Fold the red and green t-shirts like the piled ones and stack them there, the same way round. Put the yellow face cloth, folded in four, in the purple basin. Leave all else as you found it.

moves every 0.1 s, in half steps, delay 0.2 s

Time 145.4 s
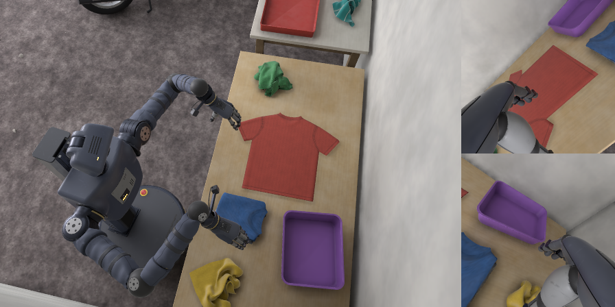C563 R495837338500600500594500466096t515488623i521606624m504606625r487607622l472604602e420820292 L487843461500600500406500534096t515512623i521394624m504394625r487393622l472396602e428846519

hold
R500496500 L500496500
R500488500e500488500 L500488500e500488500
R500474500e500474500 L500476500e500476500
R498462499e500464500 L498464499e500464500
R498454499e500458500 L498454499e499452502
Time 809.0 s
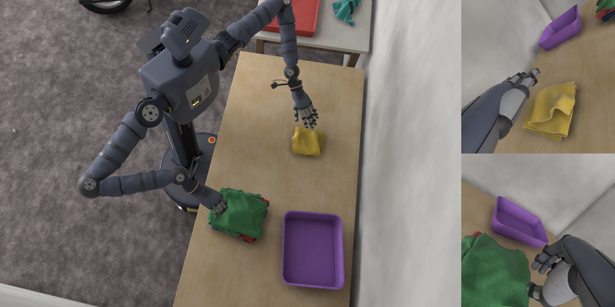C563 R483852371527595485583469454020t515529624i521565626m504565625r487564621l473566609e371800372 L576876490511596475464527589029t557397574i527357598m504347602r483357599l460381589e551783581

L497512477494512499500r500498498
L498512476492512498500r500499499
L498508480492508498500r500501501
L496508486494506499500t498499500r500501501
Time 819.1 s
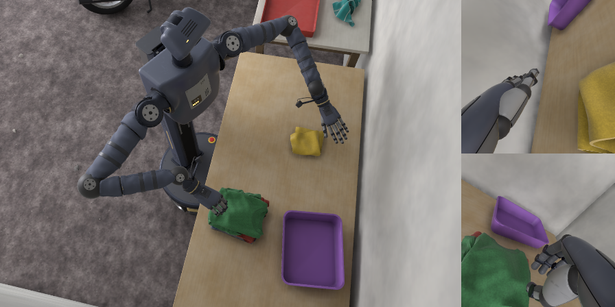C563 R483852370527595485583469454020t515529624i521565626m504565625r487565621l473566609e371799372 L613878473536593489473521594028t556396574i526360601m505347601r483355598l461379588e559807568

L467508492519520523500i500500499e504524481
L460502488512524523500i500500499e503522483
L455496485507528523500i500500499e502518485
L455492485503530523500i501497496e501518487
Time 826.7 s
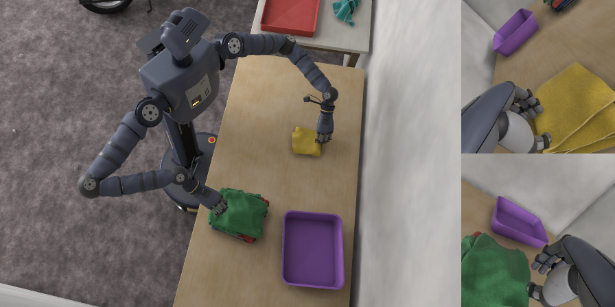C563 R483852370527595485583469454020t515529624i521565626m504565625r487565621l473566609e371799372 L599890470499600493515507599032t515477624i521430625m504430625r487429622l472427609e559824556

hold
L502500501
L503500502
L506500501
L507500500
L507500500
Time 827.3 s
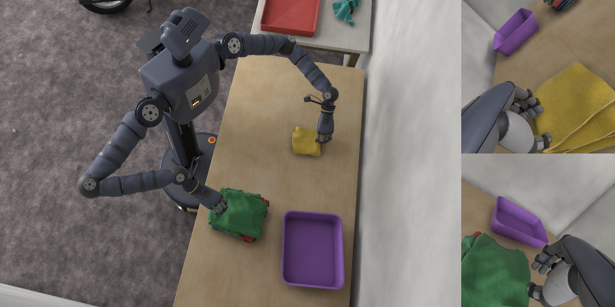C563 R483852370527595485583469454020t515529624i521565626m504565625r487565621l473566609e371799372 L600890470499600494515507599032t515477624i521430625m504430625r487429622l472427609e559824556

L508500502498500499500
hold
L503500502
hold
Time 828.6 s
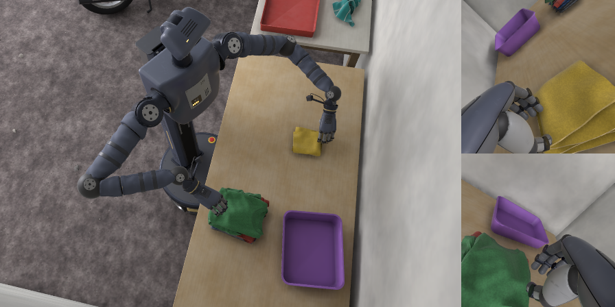C563 R483852370527595485583469454020t515529624i521565626m504565625r487565621l473566609e371799372 L602888470499600494516506599038t515480624i521426625m504427625r487426622l472424609e560824555

L491480492507500500500
L485484486507502500500
L481486482505502499500
L475488476505502499500e507492492
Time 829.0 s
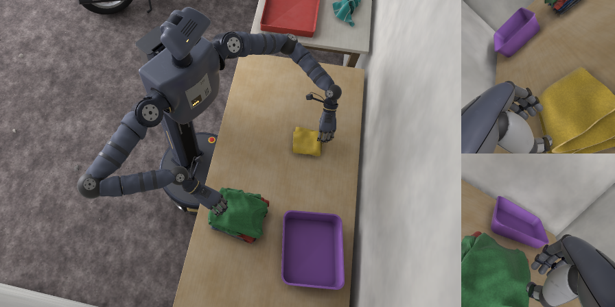C563 R483852371527595485583469454020t515529624i521565626m504565625r487565621l473566609e371799372 L601883469499600498516502599040t515481624i521426625m504426625r487425622l472423609e561822555

L471490471505502499500e509492489
L470492468504502500500
L472496469504500500500
L472498472507500500500
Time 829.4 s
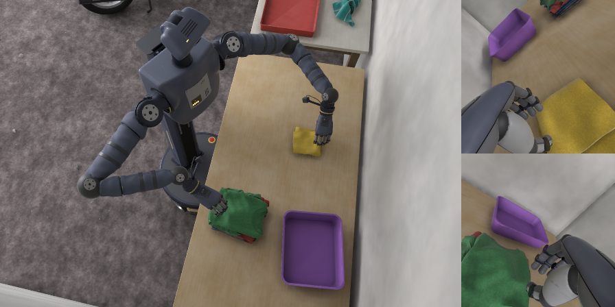C563 R483852371527595485583469454020t515529624i521565626m504565625r487565621l473566609e371799372 L595881464500600503517497598040t515481624i521426625m504426625r487425622l472423609e562820553

L473502475508500498500
L475504476508500498500
L475508476507500500500
L478510478505500499500
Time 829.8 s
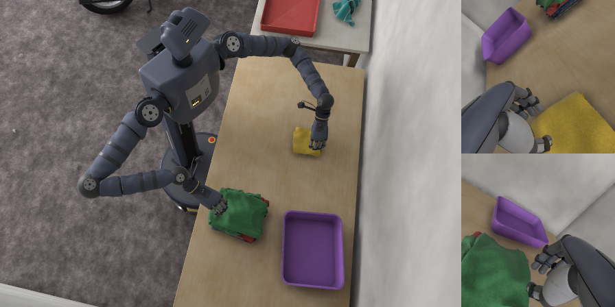C563 R483852370527595485583469454020t515529624i521565626m504565625r487565621l473566609e371799372 L589881458501600508517492598040t515481624i521426625m504426625r487425622l472423609e563821550

L482510480505500499500
L485508486505500499500
L489506491
L496504495
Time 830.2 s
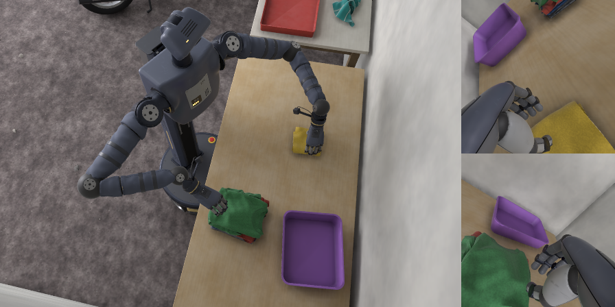C563 R483852370527595485583469454020t515529624i521565626m504565625r487565621l473566609e371799372 L584883454502599513517487598040t515481624i521426625m504426625r487425622l472423609e564823545

L498502499502500501500
hold
hold
L500502500
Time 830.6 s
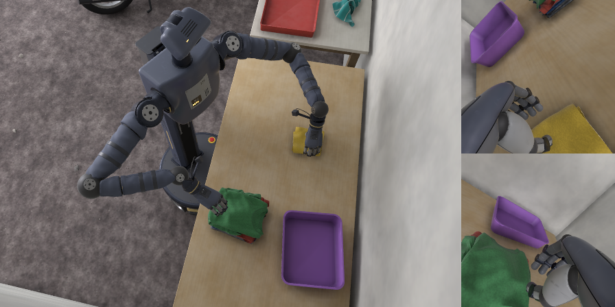C563 R483852371527595485583469454020t515529624i521565626m504565625r487565621l473566609e371799372 L583884453502599514517486598040t515481624i521426625m504426625r487425622l472423609e564824544

L500506500
L500512500
L503518499501500498500
L501520498503500499500
L501522498503500499500
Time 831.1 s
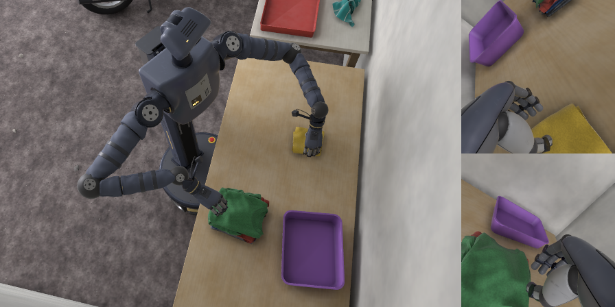C563 R483852370527595485583469454020t515529624i521565626m504565625r487565621l473566609e371799372 L583885453502599514517486598040t515481624i521426625m504426625r487425622l472423609e564824543

L501522498503500499500
L501522498503500499500
L501520498
L501518498501500498500
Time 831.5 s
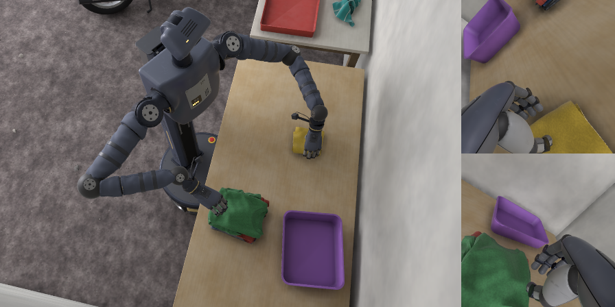C563 R483852370527595485583469454020t515529624i521565626m504565625r487565621l473566609e371799372 L584890453502599516517484597040t515481624i521426625m504426625r487425622l472423609e564826541

L501512498
L500508500
hold
L500502500502500501500
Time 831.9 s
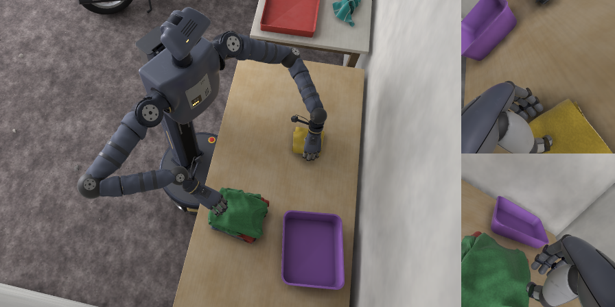C563 R483852370527595485583469454020t515529624i521565626m504565625r487565621l473566609e371799372 L584894452503598517517482597040t515481624i521426625m504426625r487425622l472423609e563827540

hold
L502502501500500500500
hold
hold
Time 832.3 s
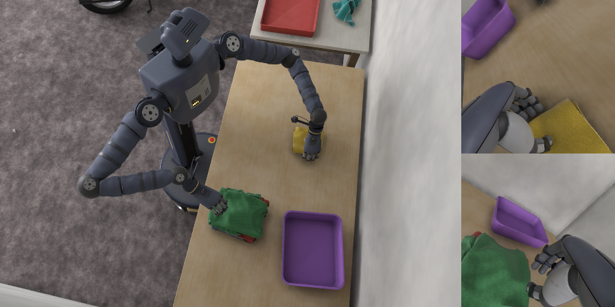C563 R483852370527595485583469454020t515529624i521565626m504565625r487565621l473566609e371799372 L584894452503598518517482597040t515481624i521426625m504426625r487425622l472423609e563828539

L500502500
hold
L500504500
hold
hold
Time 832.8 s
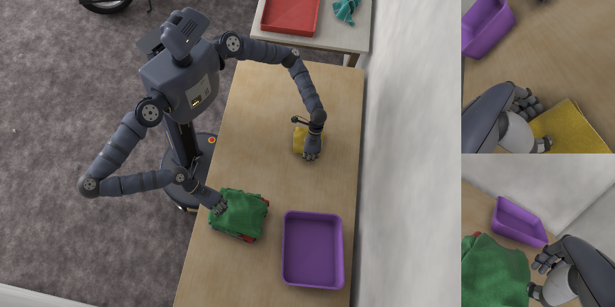C563 R483852370527595485583469454020t515529624i521565626m504565625r487565621l473566609e371799372 L584894452503598518517482597040t515481624i521426625m504426625r487425622l472423609e563828540

L501504503
hold
hold
L500502500
hold
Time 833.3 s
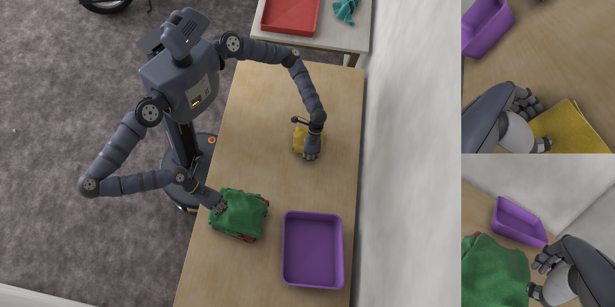C563 R483852370527595485583469454020t515529624i521565626m504565625r487565621l473566609e371799372 L584895453503598518517482597039t515480624i521426625m504426625r487425622l472423609e563828540

hold
Lt500496500i500503500m500504500r500504500l500504500
L501502503t500495500i500504500r500505500l500505500
L501502505t500495500m500504500r500505500l500505500
L501500505t500495500i500504500m500504500r500505500l500505500
L501502505t500496500i500504500m500504500r500505500l500505500
L500502504t500496500m500504500r500505500l500505500
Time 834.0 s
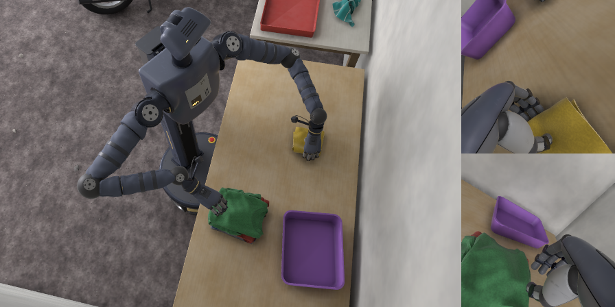C563 R483852371527595485583469454020t515529624i521565626m504565625r487565621l473566609e371799372 L584895453503598518517482597033t515478624i521429625m504430625r487430622l472428609e563828540

L500502504t499496500i500504500m500504500r500505500l500505500
L501502505t500495500i500504500m500504500r500505500l500505500
L501502505t500495500i500504500m500504500r500505500l501506500
L500504507t500494500i500504500m500505500r500505500l501506500
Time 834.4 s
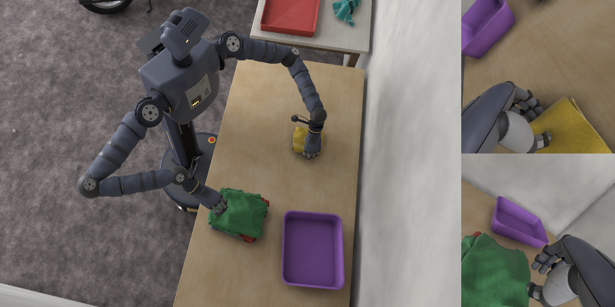C563 R483852370527595485583469454020t515529624i521565626m504565625r487565621l473566609e371799372 L584894454503598518517482597026t515475624i521433625m504434625r487436622l472434609e563827541

L500504507t500494500i500504500m500505500r500505500l500506500
L501502505t500494500i500505500m500505500r500505500l500505500
L501502505t500493499i500505500m500505500r500506500l500505500
L501504505t500497499i500506500m500506500r500506500l500506500
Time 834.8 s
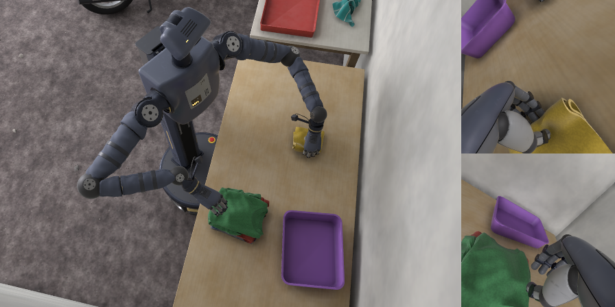C563 R483852370527595485583469454020t515529624i521565626m504565625r487565621l473566609e371799372 L585894455503598518517482597018t515471625i521437625m504439625r487442622l473441609e563827542

Li500506499m500506499r500506499l500506500
Li500507499m500507499r500507499l500505500
Li500507499m500507499
Lm500507499
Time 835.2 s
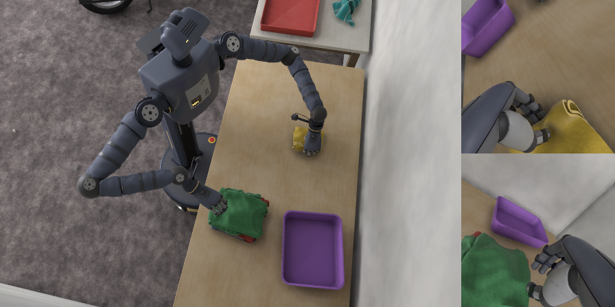C563 R483852370527595485583469454020t515529624i521565626m504565625r487565621l473566609e371799372 L585894455503598518517482597014t516471625i521442626m504442626r487447622l472448610e563827542

Li500506499m500508499
Li500506499m500502499
Li500506499
Lt499493499m501503498
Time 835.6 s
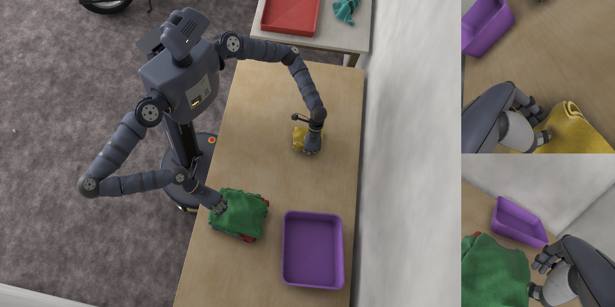C563 R483852370527595485583469454020t515529624i521565626m504565625r487565621l473566609e371799372 L585894455503598518517482597012t516473625i521446626m503447627r487451622l472451609e563827542

Lt500480495i499508497m501508497
Lt502467488i498514493m501512495
Lt503459482i497519490m501515493
hold
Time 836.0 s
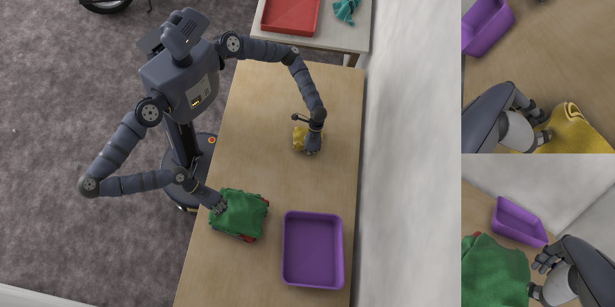C563 R483852370527595485583469454020t515529624i521565626m504565625r487565621l473566609e371799372 L585894456503598518517482597009t516472625i522449626m504447626r487451622l472451609e563827542

hold
hold
hold
L500500500t502463483
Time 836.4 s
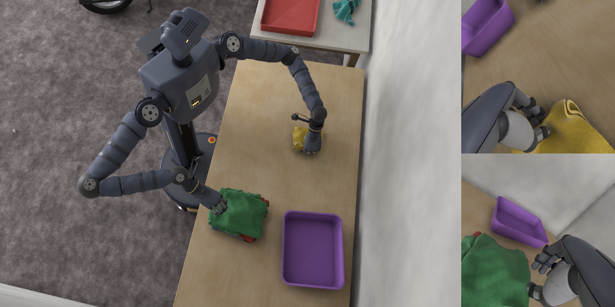C563 R483852370527595485583469454020t515529624i521565626m504565625r487565621l473566609e371799372 L585894456503598518517482597004t518467624i523448626m506448627r487452622l472451609e563827542

L499498502
L501494503497500501500m499514493
L500490504i496521491
L500484504497500501500
L499482502497500501500t503463483i496522490m503514493
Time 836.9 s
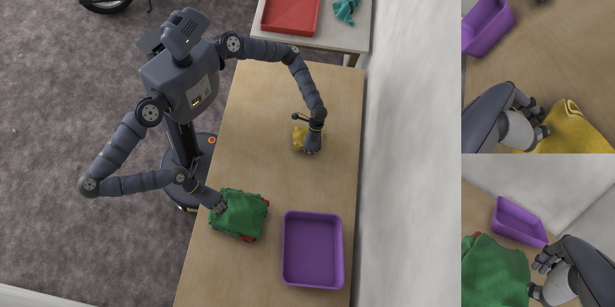C563 R483852370527595485583469454020t515529624i521565626m504565625r487565621l473566609e371799372 L585893456503599517517483597004t517467624i523448626m503448627r487452622l472451609e563827543

L500480500497500501500t503461482i497522489
L501480503496500500500
L502480504m500515492
L501482503497500501500
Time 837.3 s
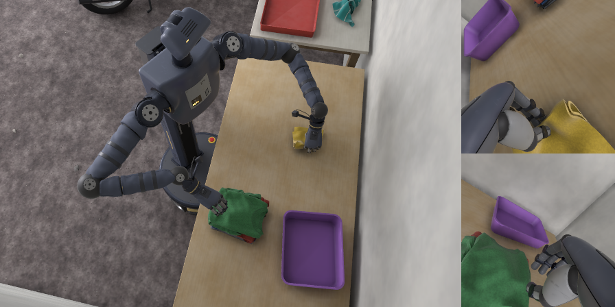C563 R483852370527595485583469454020t515529624i521565626m504565625r487565621l473566609e371799372 L585889456502599515517485597004t518467625i522448626m506449627r487452622l472451609e563825545

L499480502497500501500
L498482503497500501500
L501484503497500501500
L501486503497500501500
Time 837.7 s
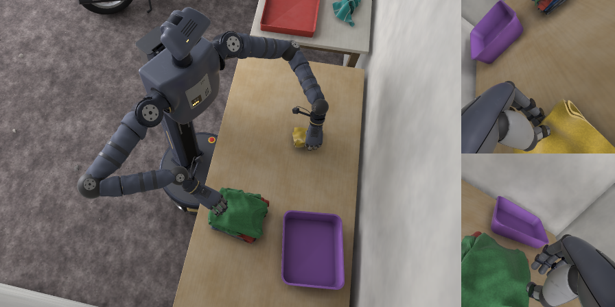C563 R483852370527595485583469454020t515529624i521565626m504565625r487565621l473566609e371799372 L585885457502599512517487598003t517467625i521448626m506449627r487452622l472451609e563824547

L500488500
L500492500
hold
hold
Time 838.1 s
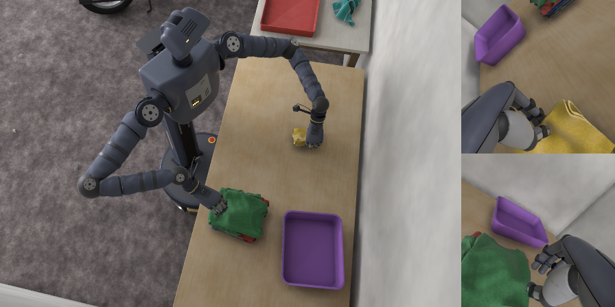C563 R483852371527595485583469454020t515529624i521565626m504565625r487565621l473566609e371799372 L585882457502599511517489598003t518467625i521448626m506448627r487452622l472451609e563823548

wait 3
L499492502
L499484506
L500472507
L500466507
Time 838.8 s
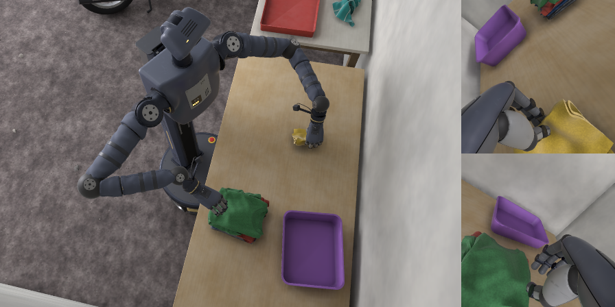C563 R483852370527595485583469454020t515529624i521565626m504565625r487565621l473566609e371799372 L585881458502599511517489598004t517467625i521448626m506448627r487452622l472451609e563822549

L500458507
L501454505497500501500
L501454503
L499458502500500500500
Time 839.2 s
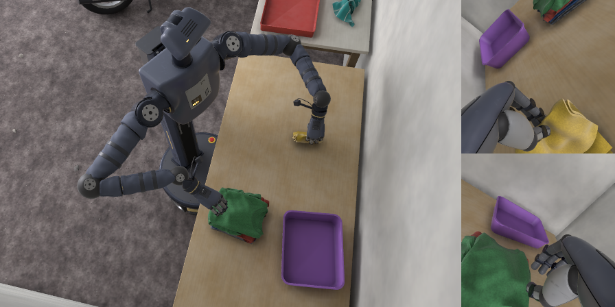C563 R483852370527595485583469454020t515529624i521565626m504565625r487565621l473566609e371799372 L585873459502599511517489598004t517467625i521448626m506448627r487452622l472451609e564819551

L500458496
L500456488
L498456480502500501500
L496458475
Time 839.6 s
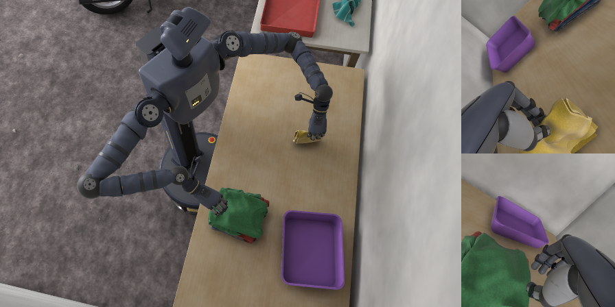C563 R483852371527595485583469454020t515529624i521565626m504565625r487565621l473566609e371799372 L585864459502600510517490598004t517467625i521448626m506448627r487452622l472451609e564816552

L498460468
L497462466
L496464460501500498500
L496468460
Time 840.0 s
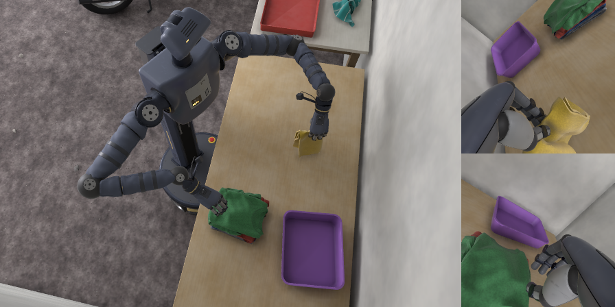C563 R483852370527595485583469454020t515529624i521565626m504565625r487565621l473566609e371799372 L584855453502599510517489598004t517467625i521448626m506448627r487452622l472451609e567815546

L496474460503500499500
L496478460e510490459
L496482460
L495484462
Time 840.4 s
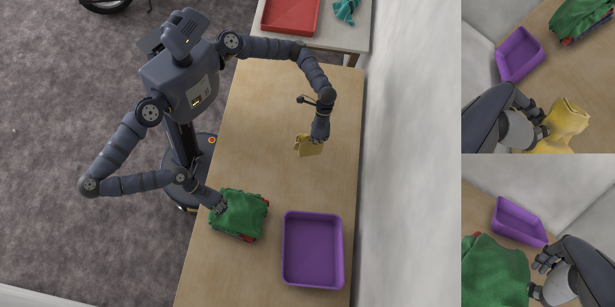C563 R483852370527595485583469454020t515529624i521565626m504565625r487565621l473566609e371799372 L583849445502599512517488598004t517467625i521448626m506448627r487452622l472451609e569814537

L495486462500498500500
L494486459
L494486455501498498500
L492488454
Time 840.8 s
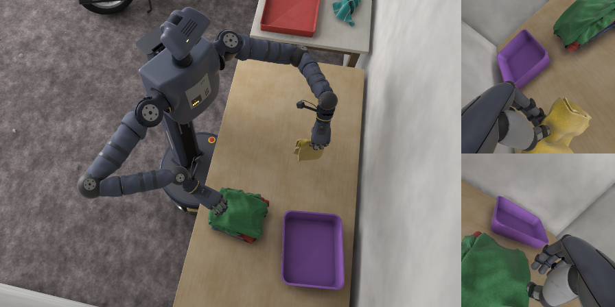C563 R483852370527595485583469454020t515529624i521565626m504565625r487565621l473566609e371799372 L582846437502599512516488598004t517467625i521448626m506448627r487452622l472451609e570813529

L491490453
L492492454500498500500
L494494455
L494496459500498500500
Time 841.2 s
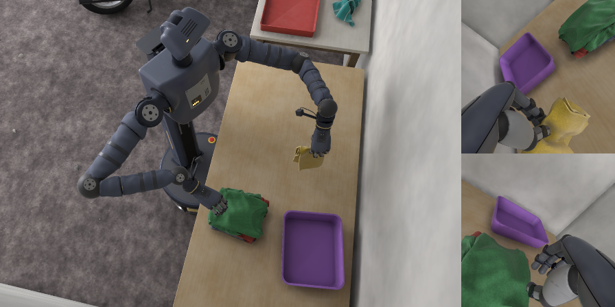C563 R483852370527595485583469454020t515529624i521565626m504565625r487565621l473566609e371799372 L580843426502599513515487598004t517467625i521448626m506448627r487452622l472451609e571812519

L494498471
L497498482
L499498490
hold
